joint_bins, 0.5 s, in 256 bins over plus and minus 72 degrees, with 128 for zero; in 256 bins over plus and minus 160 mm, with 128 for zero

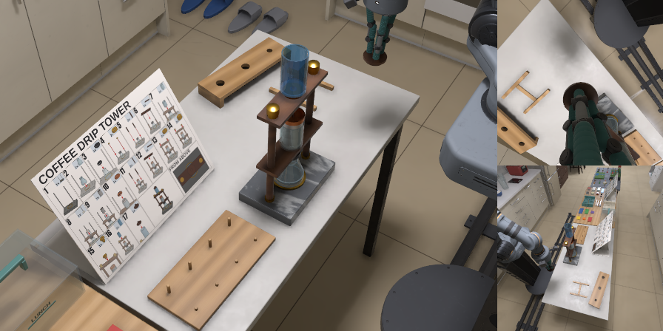R joints 44 -51 7 133 -12 46 84, 423 -82 274, 1 0 -100, -100 -1 -1, 15. Torso joints 827. Base. Camera -74 1215 1369, 37 -55 -74, -83 -56 0

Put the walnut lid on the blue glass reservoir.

108 123 109 110 114 172 134 20 128 128 128 128
